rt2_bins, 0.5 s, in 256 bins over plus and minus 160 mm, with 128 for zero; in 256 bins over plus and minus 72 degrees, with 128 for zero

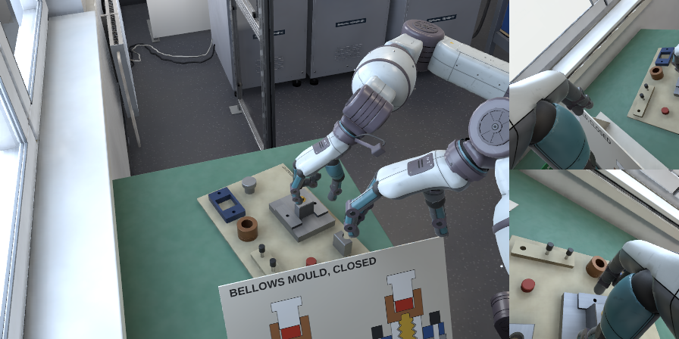R 747 -15 121, -2 1 -100, 97 25 -2, 38, tips 21 18 153, 21 98 155, 9 55 92. L 602 273 344, 0 0 -100, -100 0 0, 119, tips 21 14 152, 30 -130 154, 6 -130 154. Camera 728 901 998, 13 -75 -65, -99 -14 -4

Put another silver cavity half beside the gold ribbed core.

0 94 159 118 127 127 67 172 128 128 128 128 128 128 128 128 128 128 128 128 128 128 128 0 128 128 128 128 128 128 128 128 128
